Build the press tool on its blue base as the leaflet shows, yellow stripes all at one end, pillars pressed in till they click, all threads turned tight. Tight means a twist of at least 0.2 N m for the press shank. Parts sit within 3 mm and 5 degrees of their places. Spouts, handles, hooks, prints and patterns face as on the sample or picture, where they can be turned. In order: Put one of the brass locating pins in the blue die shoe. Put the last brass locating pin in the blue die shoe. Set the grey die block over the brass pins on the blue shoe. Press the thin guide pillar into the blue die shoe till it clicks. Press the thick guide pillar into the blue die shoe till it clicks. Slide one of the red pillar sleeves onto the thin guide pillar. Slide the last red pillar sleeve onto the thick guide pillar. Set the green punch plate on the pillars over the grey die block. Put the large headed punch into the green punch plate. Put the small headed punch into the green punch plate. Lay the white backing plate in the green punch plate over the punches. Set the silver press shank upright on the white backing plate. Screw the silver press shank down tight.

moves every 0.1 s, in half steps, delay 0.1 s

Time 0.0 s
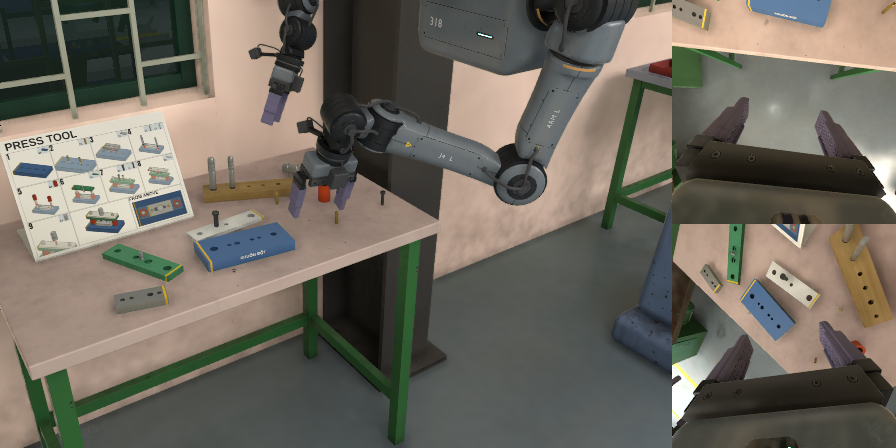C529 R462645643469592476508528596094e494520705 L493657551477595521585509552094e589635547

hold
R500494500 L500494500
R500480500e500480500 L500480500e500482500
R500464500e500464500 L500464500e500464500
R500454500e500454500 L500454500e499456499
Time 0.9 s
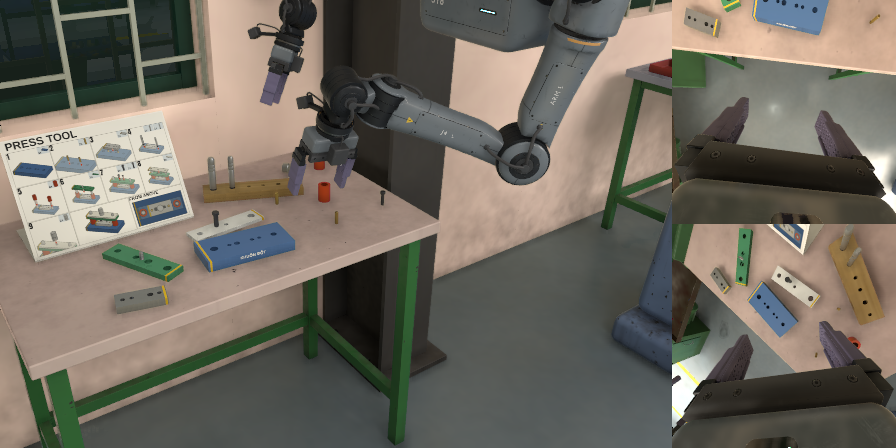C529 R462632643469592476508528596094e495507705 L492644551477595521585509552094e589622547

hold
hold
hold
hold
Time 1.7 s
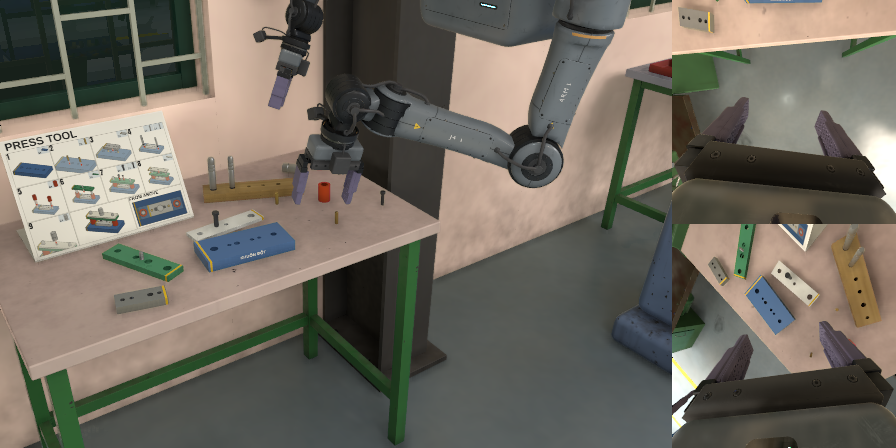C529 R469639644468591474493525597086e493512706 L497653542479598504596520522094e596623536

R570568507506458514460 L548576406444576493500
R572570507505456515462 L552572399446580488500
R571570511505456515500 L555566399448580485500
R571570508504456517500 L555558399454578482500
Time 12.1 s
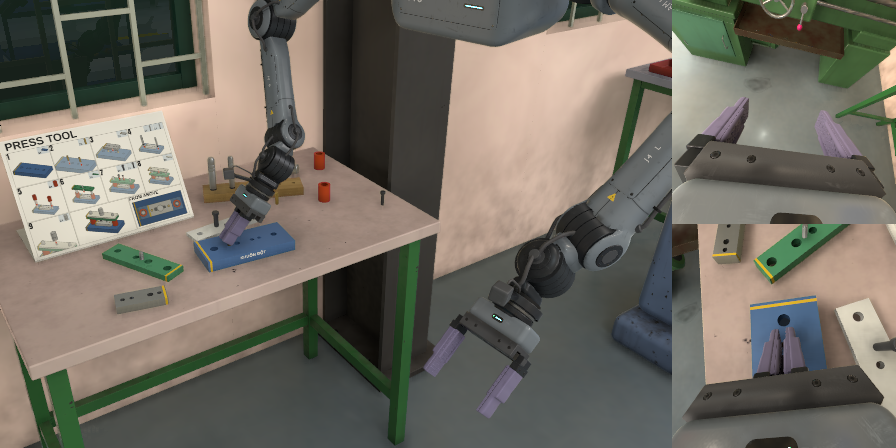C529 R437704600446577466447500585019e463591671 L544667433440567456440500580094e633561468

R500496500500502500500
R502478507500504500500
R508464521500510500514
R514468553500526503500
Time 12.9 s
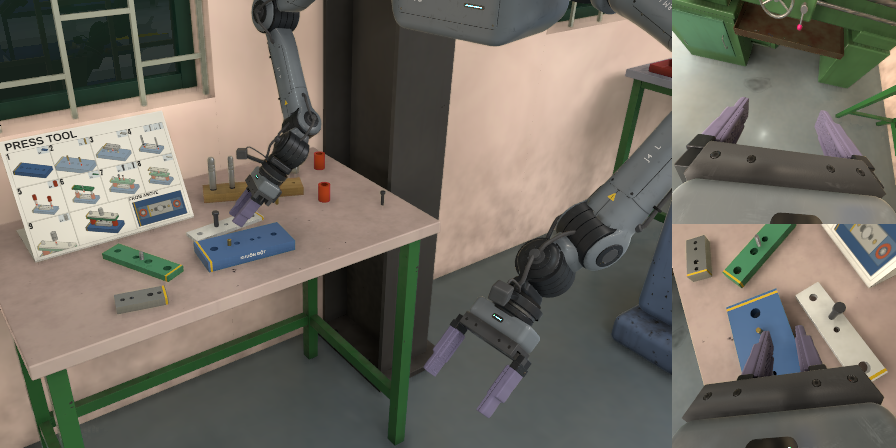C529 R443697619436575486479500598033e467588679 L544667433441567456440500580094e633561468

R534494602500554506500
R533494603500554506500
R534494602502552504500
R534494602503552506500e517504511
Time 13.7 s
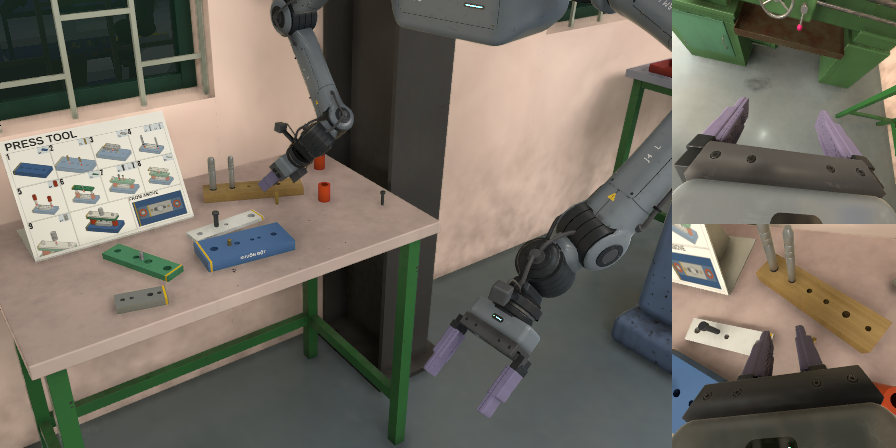C529 R458694664441571539556500583033e478588687 L544667433441567456440500580094e633560468

R510534525501514501500
R503526506
hold
R499500501500500500500
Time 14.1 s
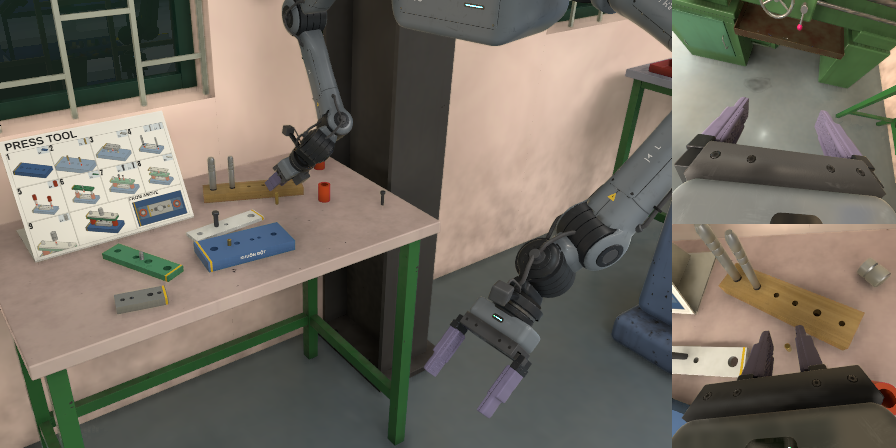C529 R461700670445570546564500576033e482590688 L544667433441567456440500580094e633561468

hold
R501502499
R499510499
R500520500
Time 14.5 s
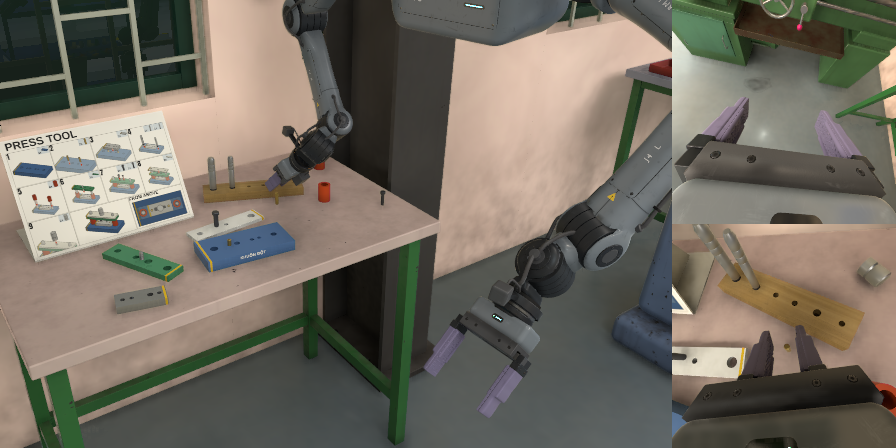C529 R460701670445570546564500576033e483591688 L544667433441567456440500580094e633561468

R503524500
R503522500
R499516499500502500500
R499510499
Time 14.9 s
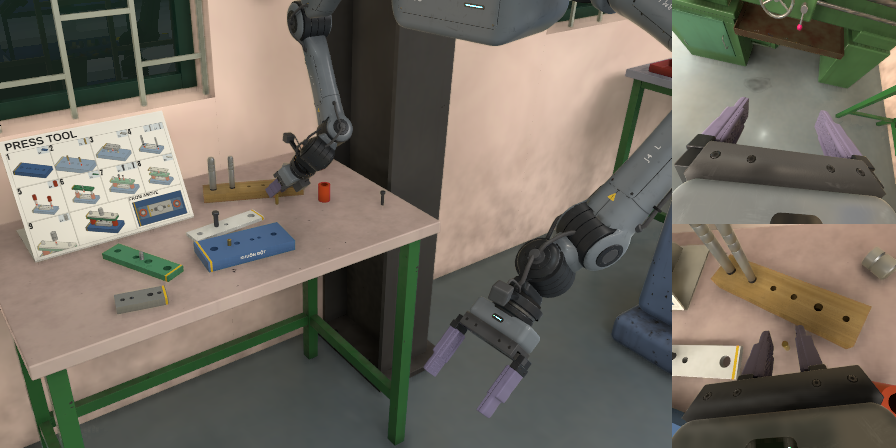C529 R461705670445570547565500576033e485594687 L544667433441567456440500580094e633561468

R500506500
hold
hold
R500500500500500500467
hold
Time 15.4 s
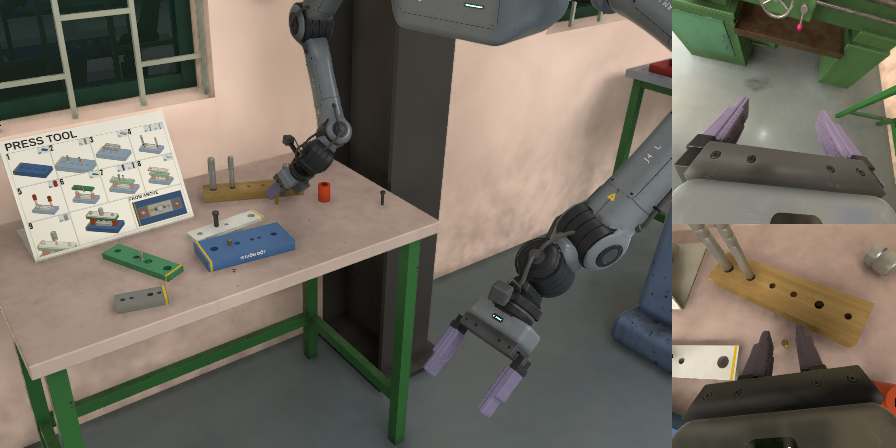C529 R461706670446570547565500576033e486594687 L544667433441567456440500580094e633561468

hold
hold
hold
hold
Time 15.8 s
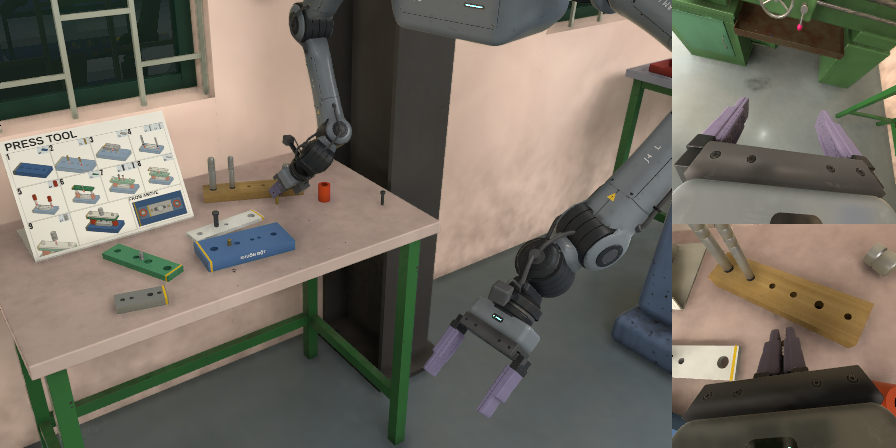C529 R461706670446570547565500576008e486594687 L544667433441567456440500580094e633561468

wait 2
R498480496500498500500
R498460487499492499500
R493458461500474500500
R490466434500456500500
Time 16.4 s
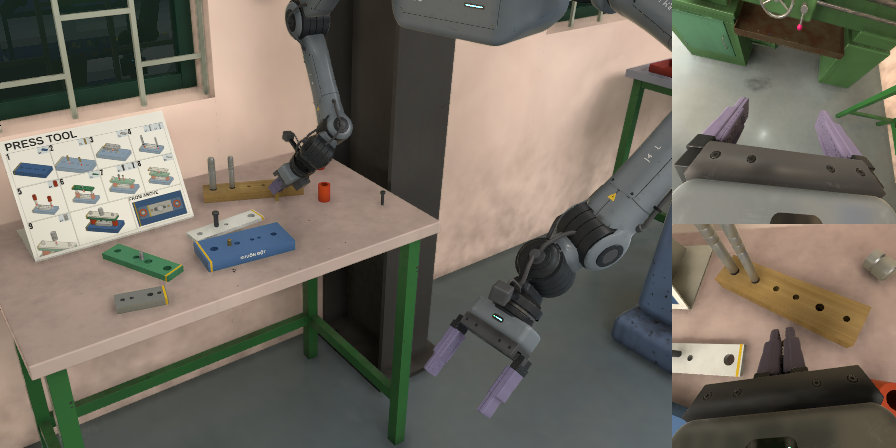C529 R460700667444570543561500579008e480591686 L544667433440567456440500580094e633561468

R488476416500444500500e473516467
R488484413501440501500e488516475
R490490410500440503500
R489490406499438501500
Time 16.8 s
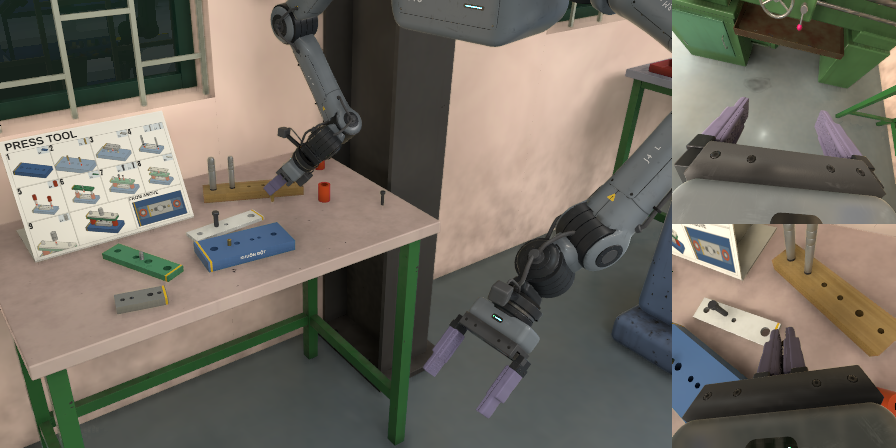C529 R458696652432570521529500596008e476594681 L544667433440567456440500580094e633561468

R490488407500438500500
R490488410500440500500
R492490408499440499500
R492490408499440499500
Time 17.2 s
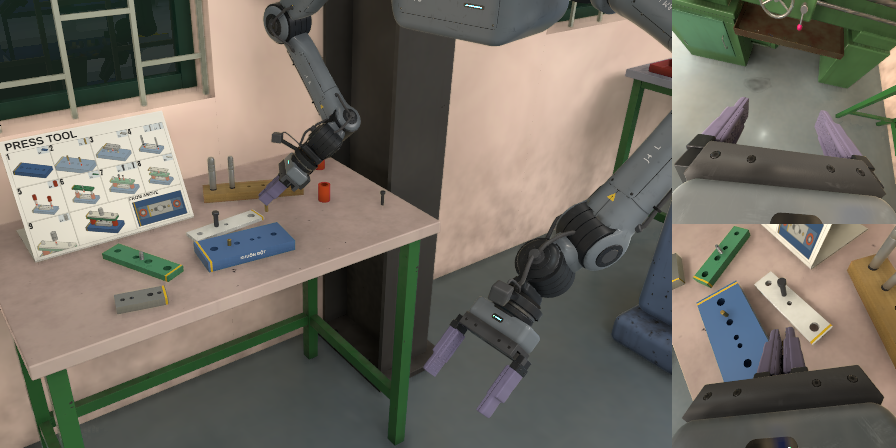C529 R456693628430570484477500597008e469590678 L544667433441567456440500580094e633561468

R493496413500440500500
R494504421500446500500
R496520448499464499500
R499532477500484497500
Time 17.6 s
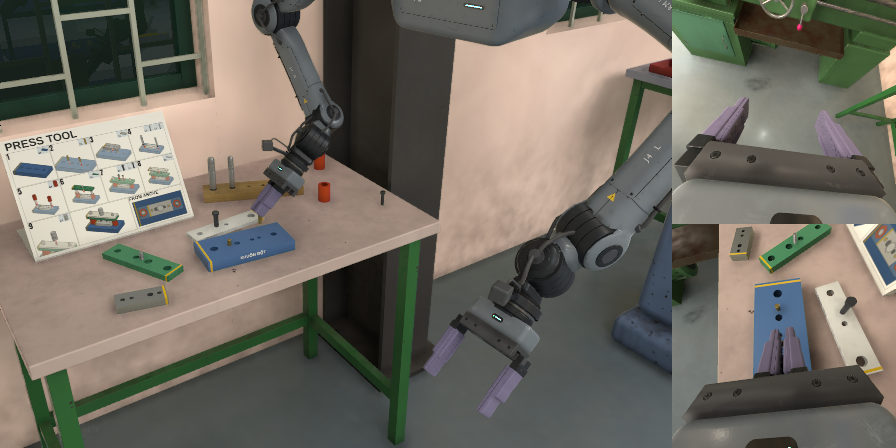C529 R454693610442569457440499580008e464587676 L544667433441567456440500580094e633561468

R501524493
R499508499
R499500501500500500500
hold
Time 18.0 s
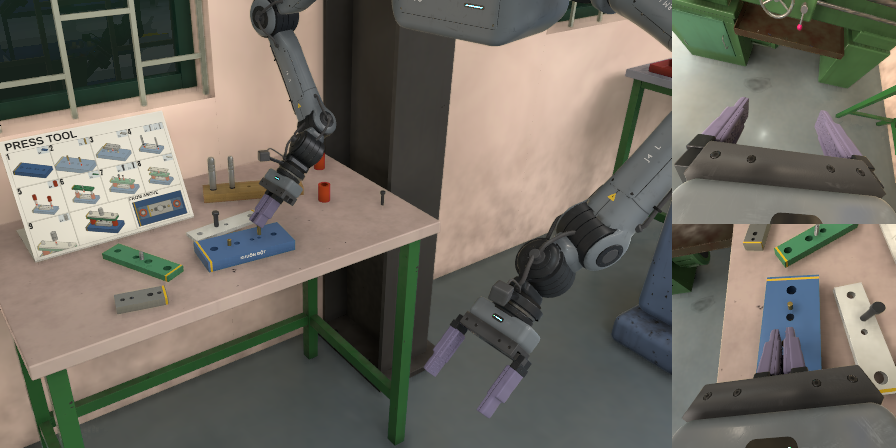C529 R454697609445570455436500577008e464588675 L544667433441567456440500580094e633561468

R501502501
R499510501
R499520501
R501524501
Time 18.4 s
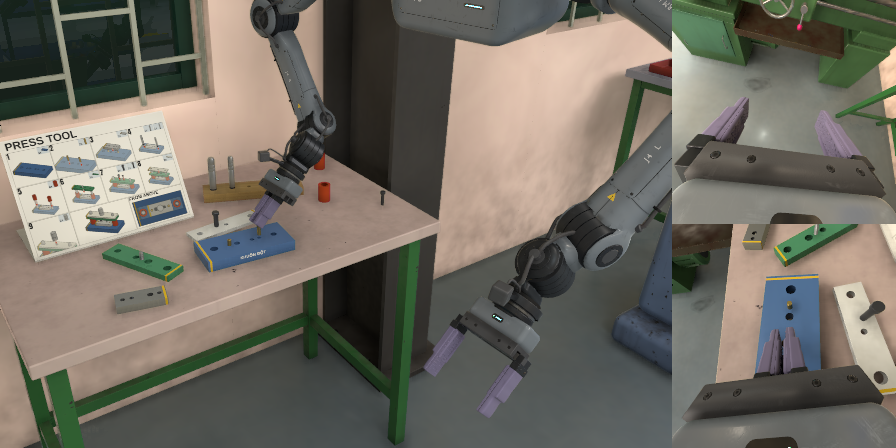C529 R454698609445570454436500577008e464589675 L544667433441567456440500580094e633561468

R504524501
R506530503500500500500e508520486
R507538504
R507532504
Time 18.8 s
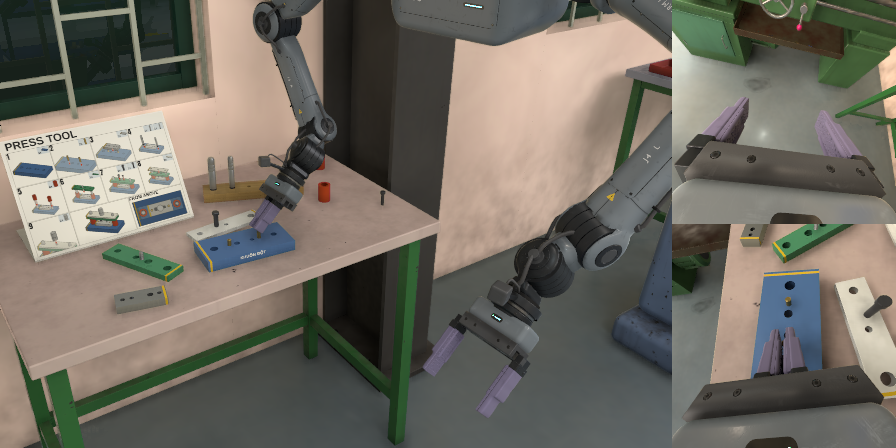C529 R454701609444568453437501577008e466592673 L544667433440567456440500580094e633561468

hold
hold
R512532505
R516538506
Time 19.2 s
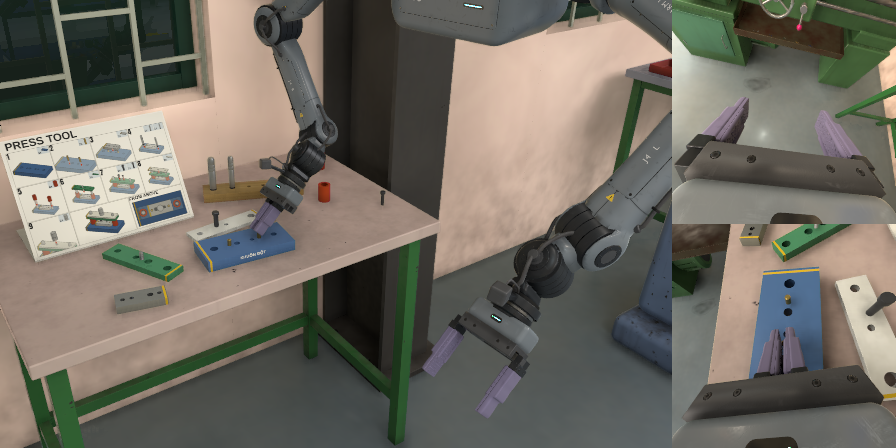C529 R454702609444568453437501577008e467593673 L544668433440567456440500580094e633561468

hold
hold
hold
R507514504
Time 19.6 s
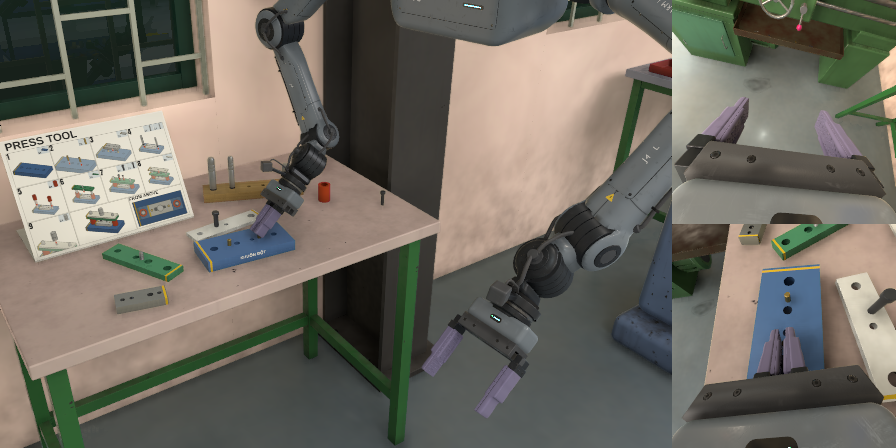C529 R454704609443567453437501577008e468595672 L544667433440567456440500580094e633561468

R501504501505498494512
R500502500
hold
hold
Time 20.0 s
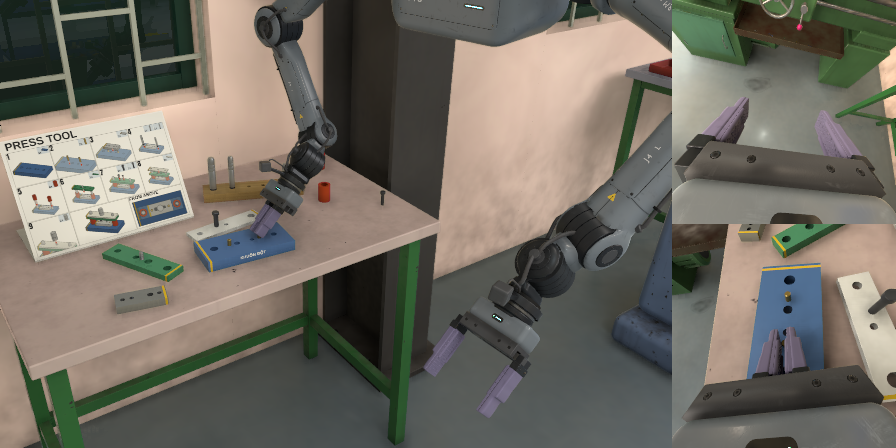C529 R454704609445569453436501577020e467593673 L544667433440567456440500580094e633561468

R499496499
R497476497
R491456492501502499540
R469450472505506494540
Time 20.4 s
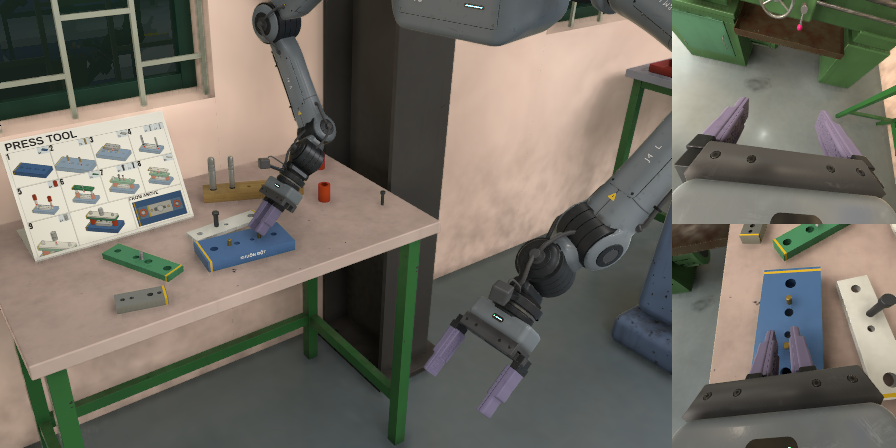C529 R454700608445570454436500577027e465592673 L544667433441567456440500580094e633561468

R450456448508508491540
R433476431508510488500
R430498425509510487500
R429508424511512485500
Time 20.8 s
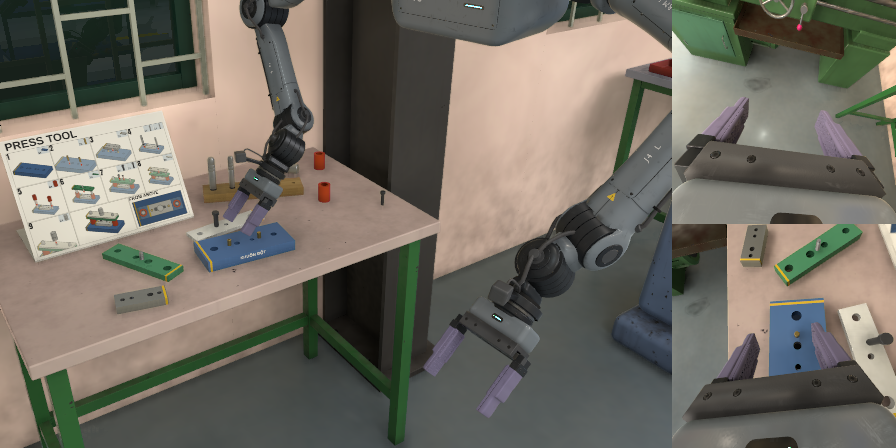C529 R440694594448577463442500582074e457584671 L544667433441567456440500580094e633561468

R427510425511512485500
R426508427509512484500
R429510427509512484500
R430510425509512484500
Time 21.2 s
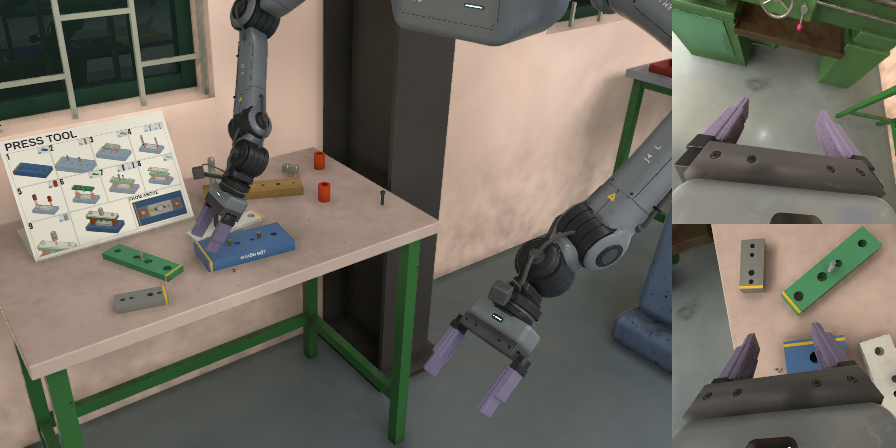C529 R424696578454585474451500587074e453588659 L544667433441567456440500580094e633561468

R429510424509512484500
R427510425509512484500
R432510427506510484500
R436512431506510484500
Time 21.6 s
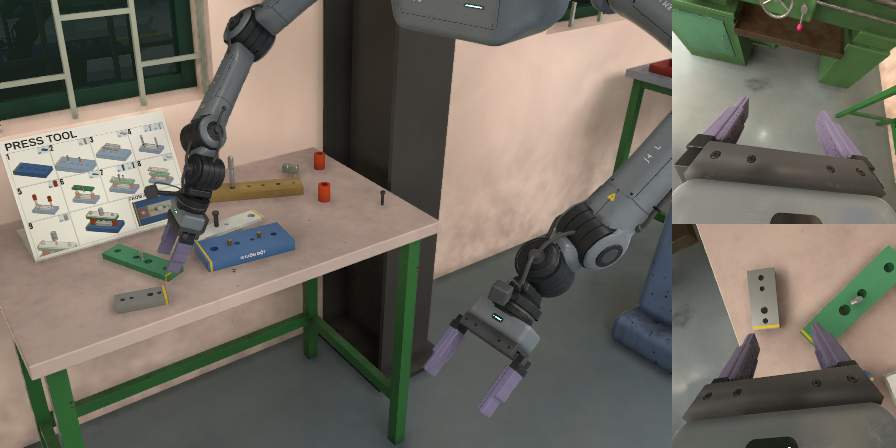C529 R408698561462591482459501591074e452594637 L544667433441567456440500580094e633561468

R441516437507510487500
R457526452505508491500
R479538478504504496500
R491532498
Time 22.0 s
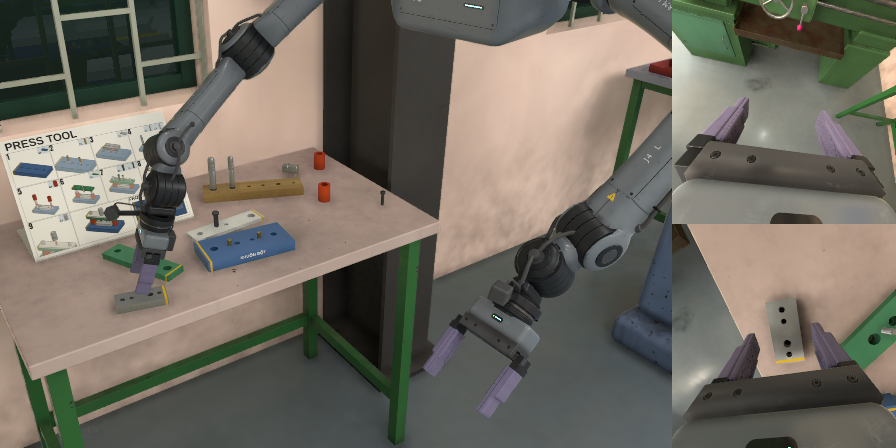C529 R399702550468594487464501593074e454595617 L544667432441567456440500580094e633561468

R496514504
hold
hold
hold
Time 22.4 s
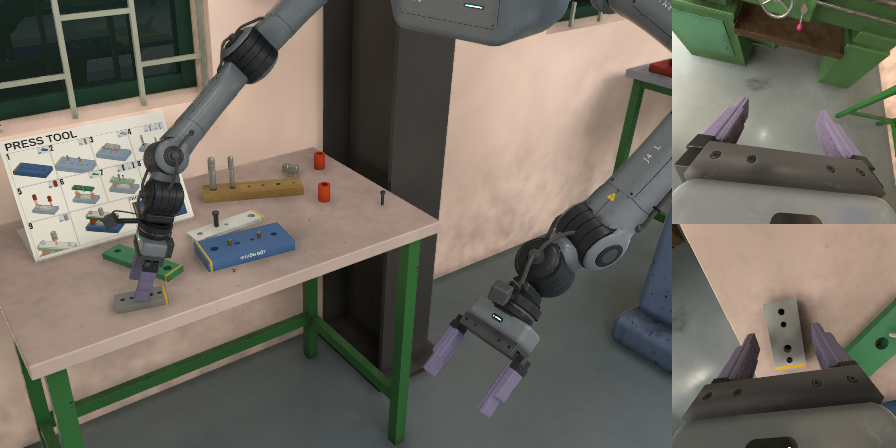C529 R398705550468594488464500593074e456596610 L544667433441567456440500580094e633561468

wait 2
R499502501
hold
R500500500
hold
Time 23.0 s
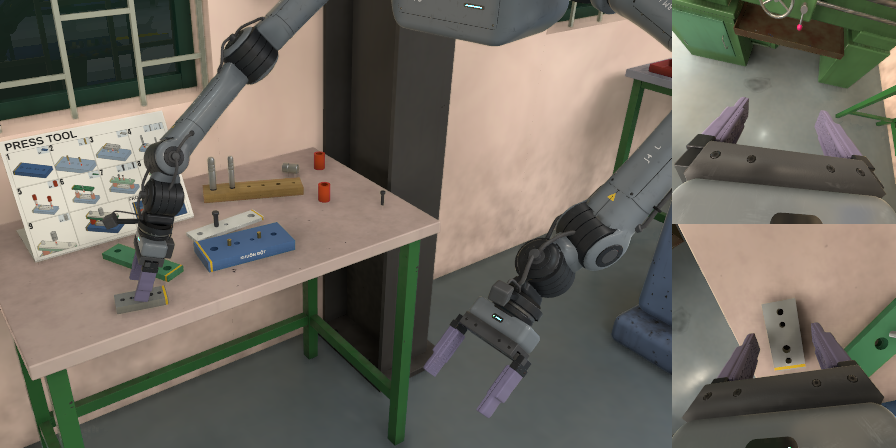C529 R398705550468594488464500593074e456596610 L544667433441567456440500580094e633561468

hold
R500512500
R500522500
R501524496499500499500
R499522499
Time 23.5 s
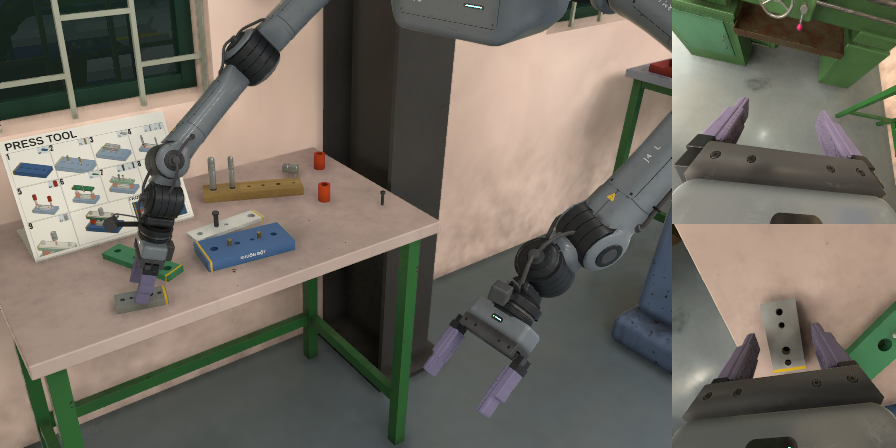C529 R398709550469594488464500593074e459596604 L544667433441567456440500580094e633561468

R497516500
R501510501
hold
hold
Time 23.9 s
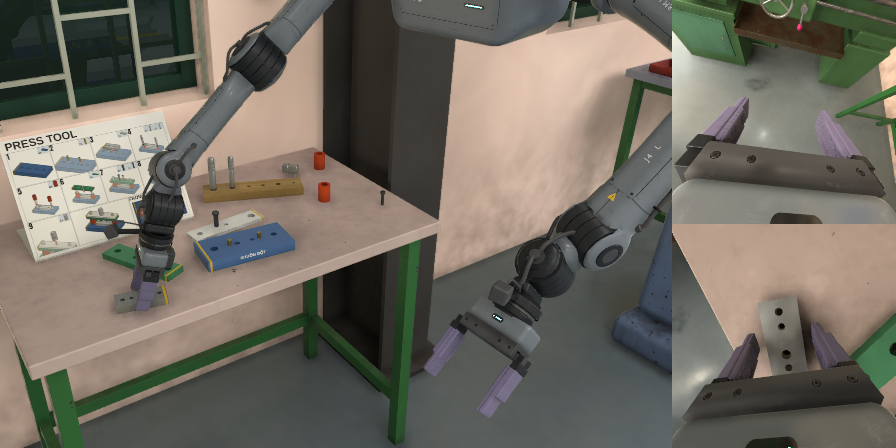C529 R398712550469594487464501593074e462596599 L544667433441567456440500580094e633561468

R500500500500500500463
hold
hold
hold
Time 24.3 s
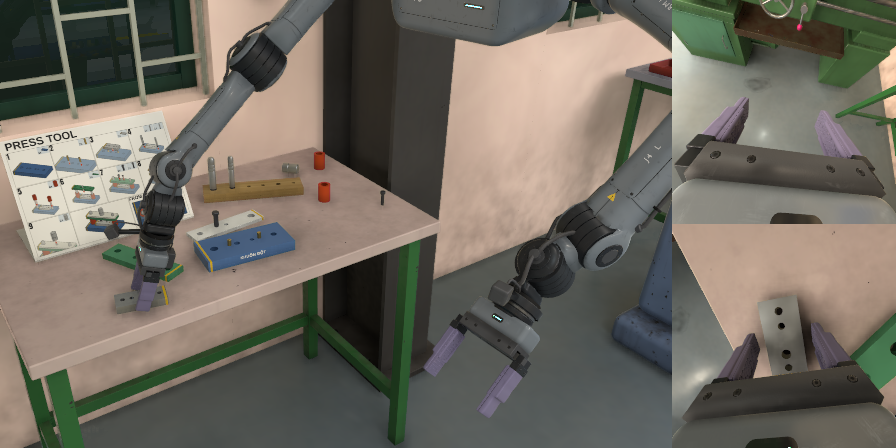C529 R398712550469594487464501593061e462596599 L544667433441567456440500580094e633561468

hold
hold
hold
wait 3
R499500499
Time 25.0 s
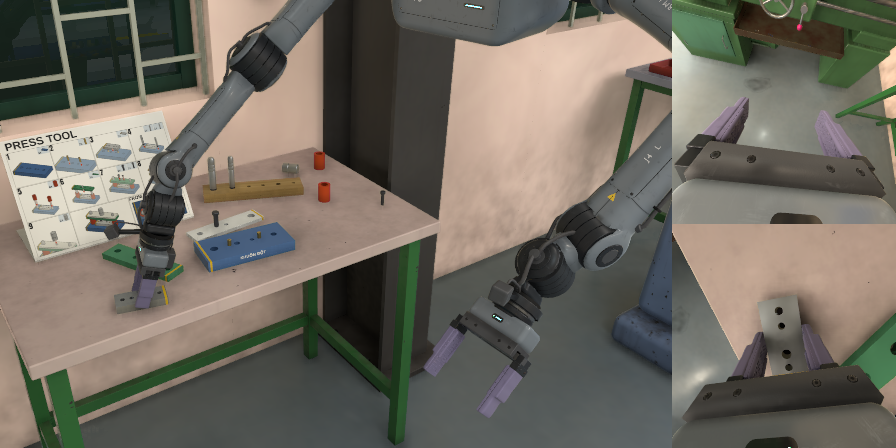C529 R398712550469594487464501593050e462596599 L544667433441567456440500580094e633561468

hold
hold
hold
hold
Re504496484
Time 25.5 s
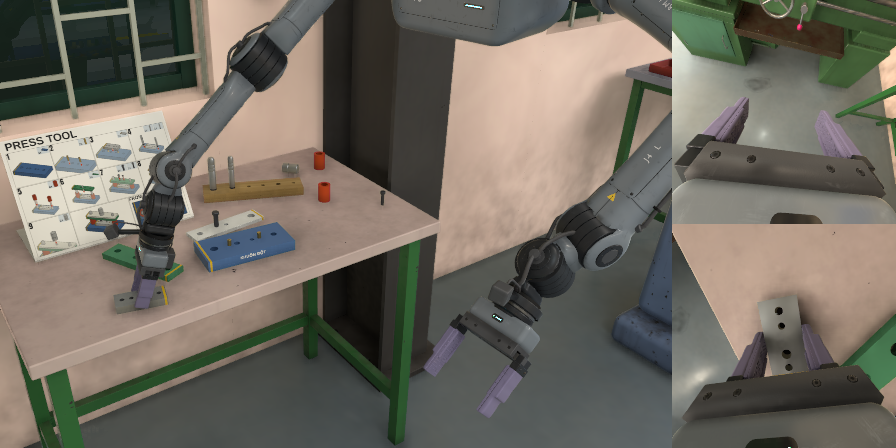C529 R398712550469594487464501593050e462596598 L544667433441567456440500580094e633561468

hold
Re509494476
Re513494471
R491490492499500501500
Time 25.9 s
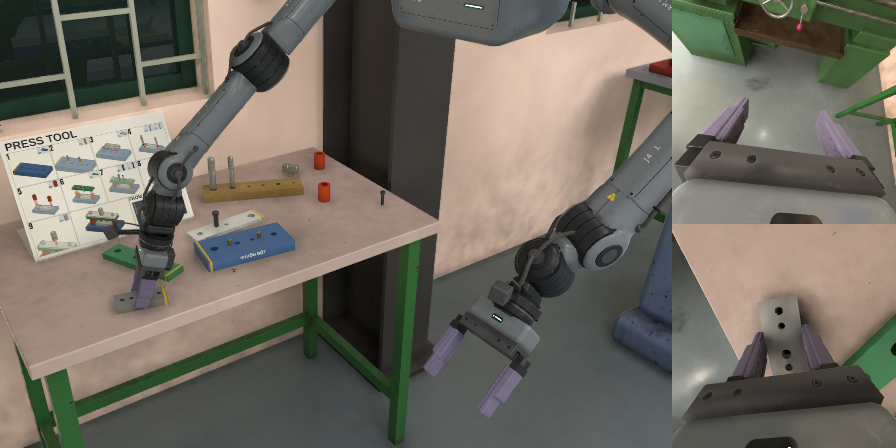C529 R398712550469594487464501593050e464595593 L544667433441567456440500580094e633561468

R482470478496502504500e470486524
R496472496499506501500e442476558
R515484525504508496500e442474558
R520488526504506496500e457480547
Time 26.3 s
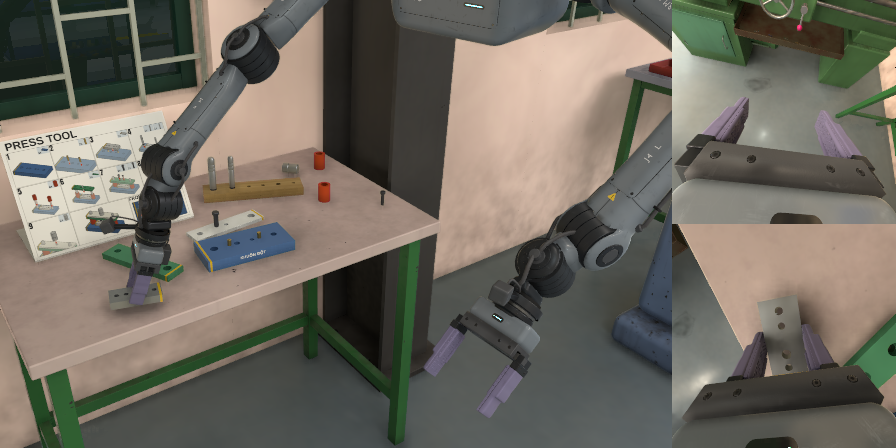C529 R398708550468594489468500595050e455591601 L544667433440567456440500580094e633560468

R515476516500520500500e465484544
R521468525499546501500
R531472540500562500500
R537482545500566500500
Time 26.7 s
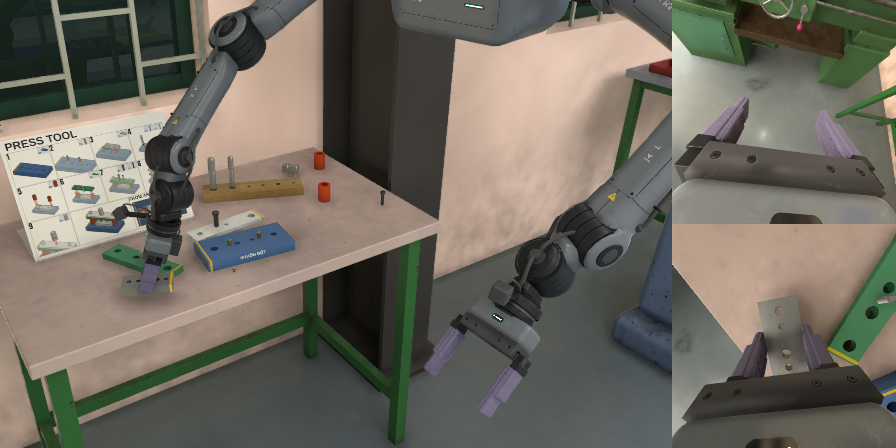C529 R404703557467594499497500600050e449588611 L544667433440567456440500580094e633561468

R537488542500568500500
R537488542500568500500
R537488545500568500500
R539490546500568500500
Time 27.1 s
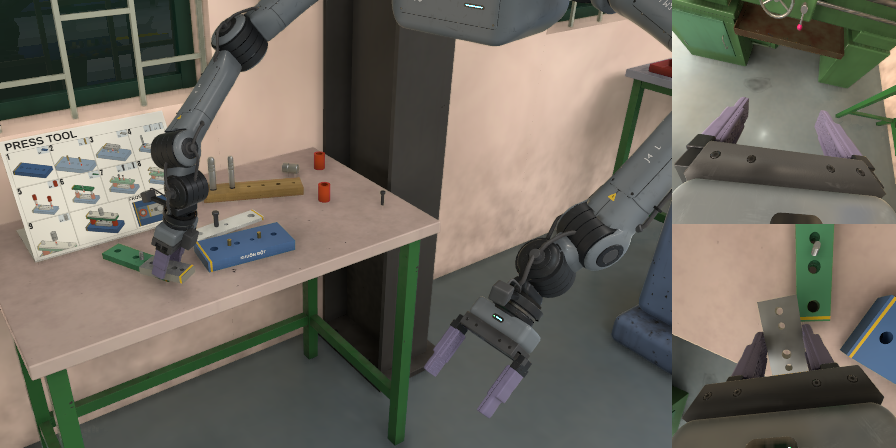C529 R412700567470594516547500588050e451591616 L544667433441567456440500580094e633561468

R540490545500570500500
R540490545500570500500
R540490545501568499500
R540490545501568499500
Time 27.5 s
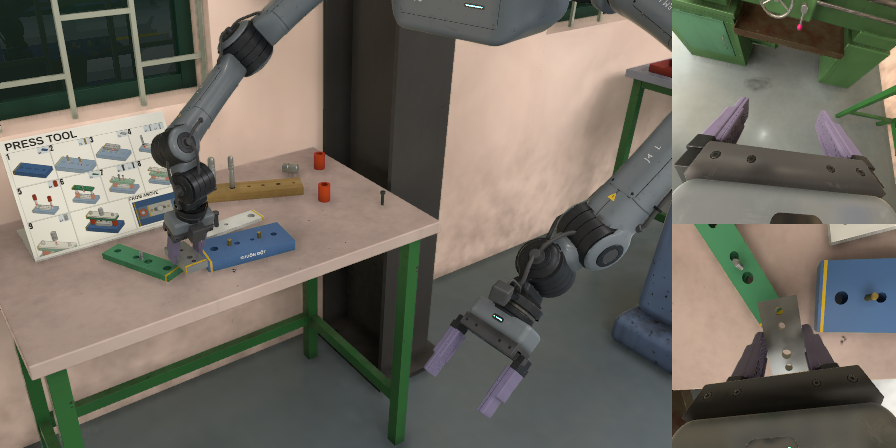C529 R421698577482594528585500552050e453595619 L544667433441567456440500580094e633561468

R542490543501568499500
R542490543501570499500
R540490545500570500500
R540488545500568500500e490492532
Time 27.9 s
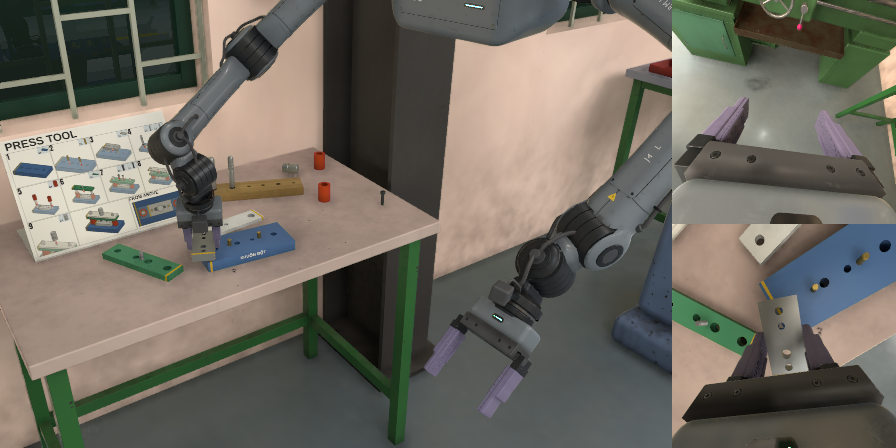C529 R430696586499594533600501502050e456598624 L544667433441567456440500580094e633561468

R543488545501568499500e473474535
R540488542501570499500e472472542
R540488545501570499500e478474553
R540488545500568497500e481472562
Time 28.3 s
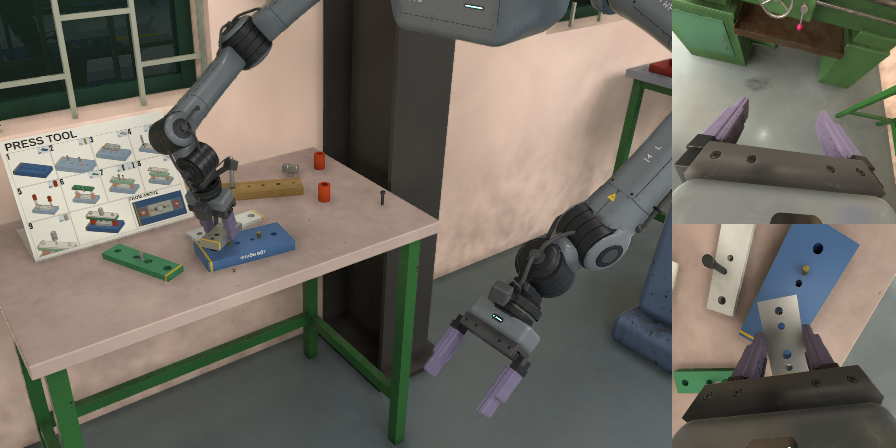C529 R439694596516594529587501451050e450593634 L544667433441567456440500580094e633561468

R540490542499568499500e483468566
R541496541500568500500e486464566
R534508534501556499500e494476548
R521526522500534497500e504498522
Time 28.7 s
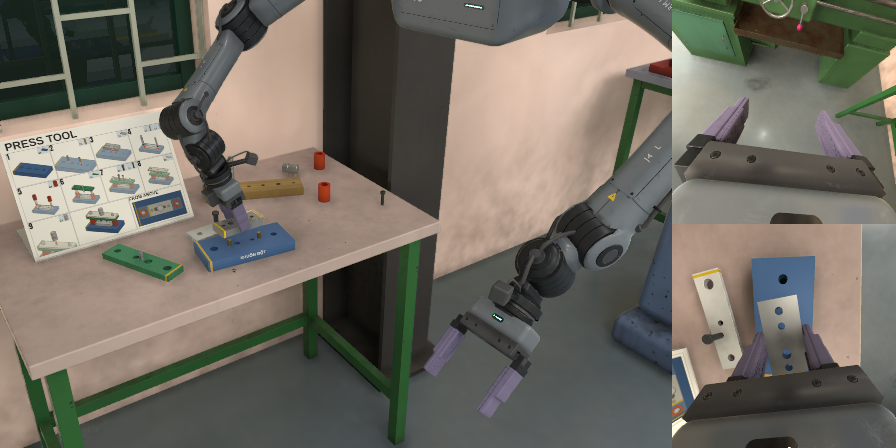C529 R447694604527594520558501419050e448587645 L544667433441567456440500580094e633561468

R510528509499516499500e507508507
R504512501500506500500e504506501
hold
R497496500
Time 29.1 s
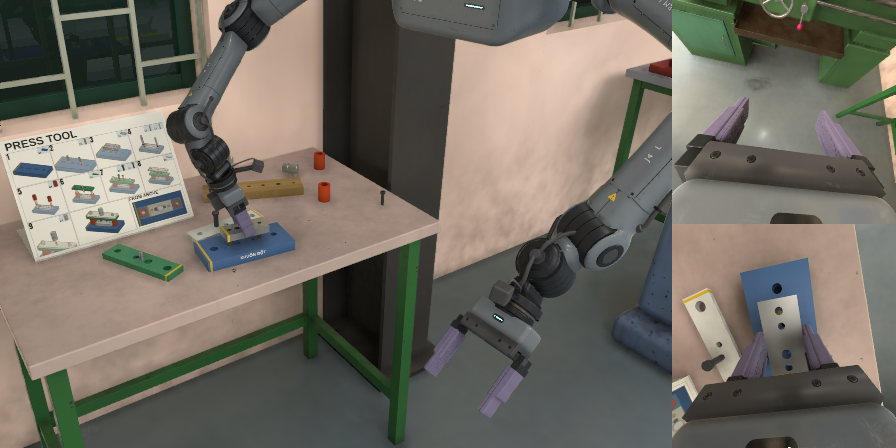C529 R449699606529594516548500412050e449588648 L544667433441567456440500580094e633561468

hold
hold
R497506500
R497514500499500499500
R500516500
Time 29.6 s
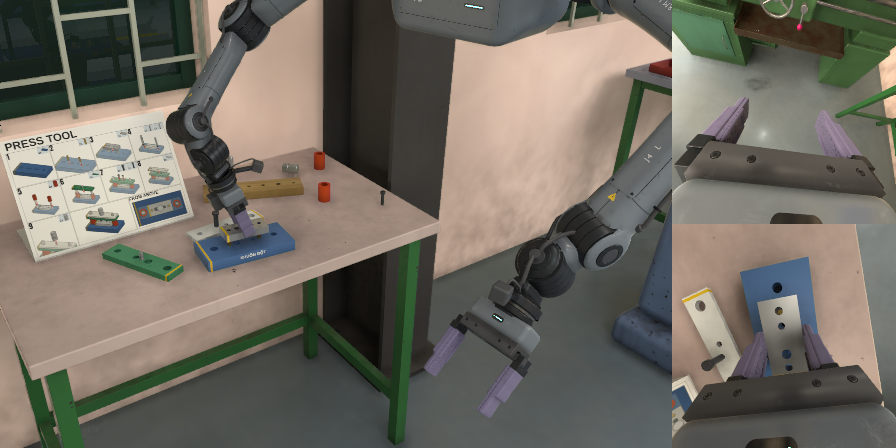C529 R448700606529594516548500412050e449589647 L544667433441567456440500580094e633561468

R500516500
R500516500
R500514500
R500508500
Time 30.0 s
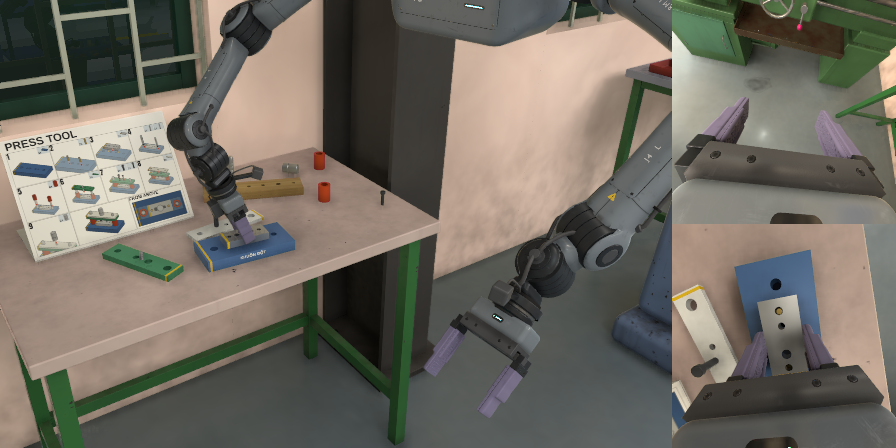C529 R449704606530594516548499412050e450590645 L544667433441567456440500580094e633561468

hold
hold
R500496500500500500500
hold
hold
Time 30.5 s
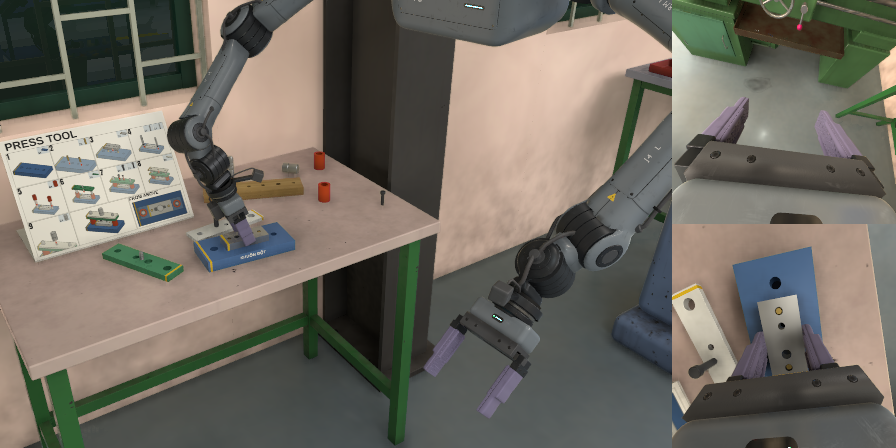C529 R449705606529594516548500412050e451591645 L544667433441567456440500580094e633561468

hold
R500500500500500500510
hold
hold
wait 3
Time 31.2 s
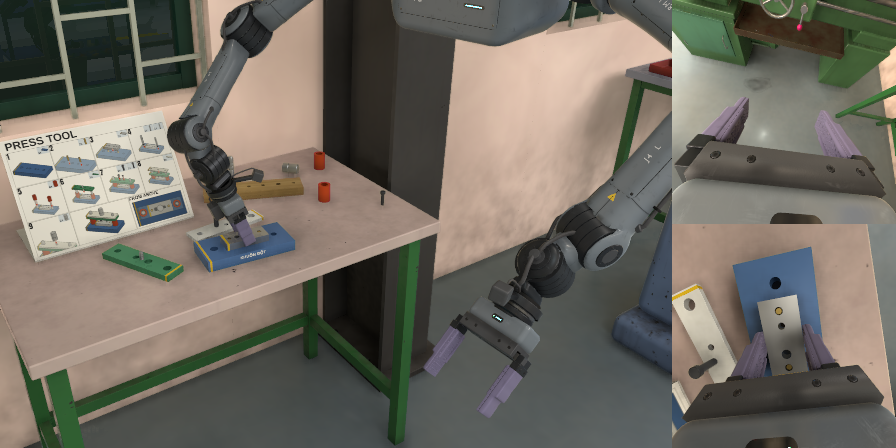C529 R449705606529594517548500412060e451591645 L544667433441567456440500580094e633561468

R500498500
R500482503499498499500
R498462509499492499479
R493444529503474497500
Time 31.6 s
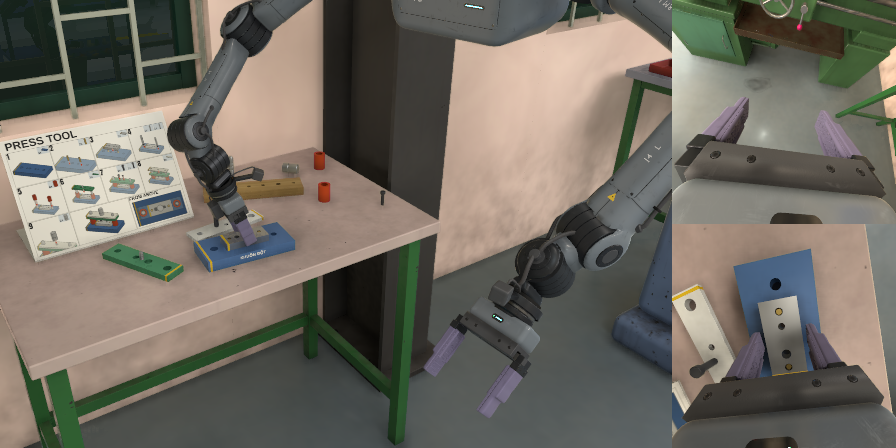C529 R449702607530594516549499413060e449589647 L544667433441567456440500580094e633561468

R488436549505452494500
R486448560508440491500e471452506
R485466567510436493500e469450493
R483476569510434493500e473454491
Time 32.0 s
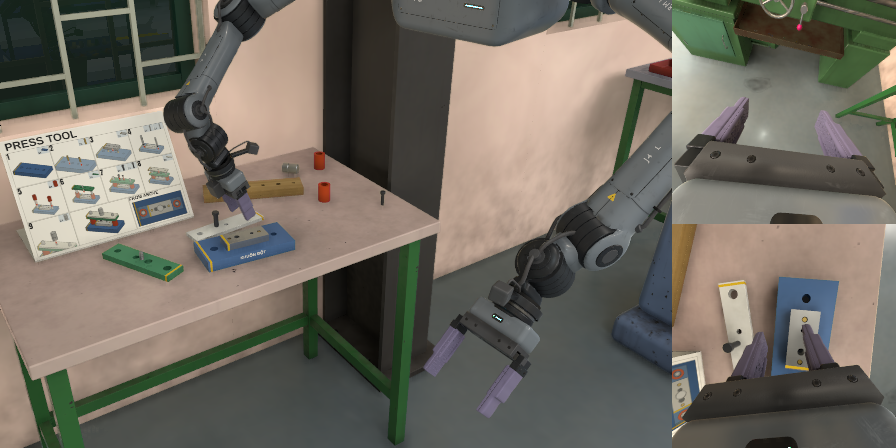C529 R446690618525592531578500437039e444579650 L544667433440567456440500580094e633561468

R483482569511434494500e480462495
R480482569513434495500e489474506
R482482567513434498500e496482516
R483482569511434500500
